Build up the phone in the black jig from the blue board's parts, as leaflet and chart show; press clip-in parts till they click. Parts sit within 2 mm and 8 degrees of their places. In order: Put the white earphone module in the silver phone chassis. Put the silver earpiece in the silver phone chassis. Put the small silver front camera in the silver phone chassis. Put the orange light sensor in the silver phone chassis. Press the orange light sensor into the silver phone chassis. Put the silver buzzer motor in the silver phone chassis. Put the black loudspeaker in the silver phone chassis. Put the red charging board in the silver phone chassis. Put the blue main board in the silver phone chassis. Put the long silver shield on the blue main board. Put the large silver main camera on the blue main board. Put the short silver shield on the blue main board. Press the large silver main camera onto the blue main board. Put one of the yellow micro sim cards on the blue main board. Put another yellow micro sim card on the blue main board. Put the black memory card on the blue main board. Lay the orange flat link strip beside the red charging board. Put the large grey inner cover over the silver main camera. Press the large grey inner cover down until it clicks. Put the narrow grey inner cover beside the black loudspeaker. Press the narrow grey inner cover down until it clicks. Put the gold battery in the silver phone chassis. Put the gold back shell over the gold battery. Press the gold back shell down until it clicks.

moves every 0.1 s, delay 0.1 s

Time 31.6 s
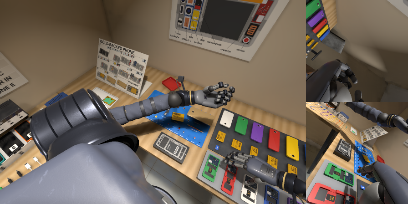C551 R591656282481597518430474566096t515488623i521606624m504606625r487607622l472604602e589617188 L570584336553418478416446494007t517469606i518438608m506456574r491460566l479461560e449618320 E551551

L494502502482499500500
L496501501488499500500
hold
hold
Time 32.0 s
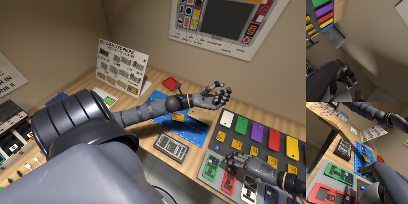C551 R591656282481597518430474566096t515488623i521606624m504606625r487607622l472604602e590617188 L568584338554416496416446504007t517469606i518438608m506456574r491460566l479461560e446621315 E551551

hold
L500500501
L499500504497499501500
L498501512491498502500
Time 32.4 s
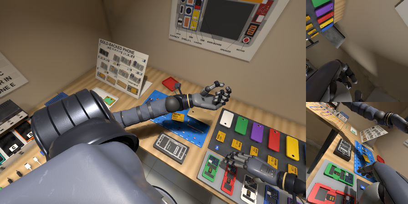C551 R591656282481597518430474566096t515488623i521606624m504606625r487607622l472604602e589617188 L568584338554416496416446504007t517469606i518438608m506456574r491460566l479461560e446621315 E551551

L497502521485497502500
L495504530480496503500
L493507537474495503500
L490511542467494503500
